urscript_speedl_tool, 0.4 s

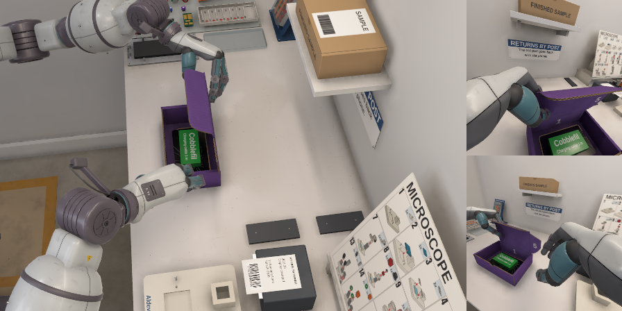R -128 951 623, 6 86 51, 93 -23 28, 39, tips 21 28 153, 30 87 154, 5 88 154. L -56 999 922, 16 74 -65, -99 13 -10, 1, tips 21 -40 152, 29 -62 154, 6 -62 153. Base. Camera 1132, 0 81 59, 100 0 0

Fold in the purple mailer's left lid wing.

speedl(in_tool([-0.084, 0.087, 0.055, 0.14, 0.27, -0.02]), a=5) # right
rq_move(172) # right
set_thumb([0.000, 0.000, 0.000]) # right
set_index([0.000, 0.000, 0.000]) # right
set_middle([0.000, 0.000, 0.000]) # right
speedl(in_tool([-0.013, 0.010, -0.018, 0.01, 0.00, 0.19]), a=5) # left
rq_move(254) # left
set_thumb([0.002, 0.058, 0.020]) # left
set_index([0.000, -0.061, 0.029]) # left
set_middle([-0.001, -0.015, 0.006]) # left
set_base([0.000, 0.000, 0.000])
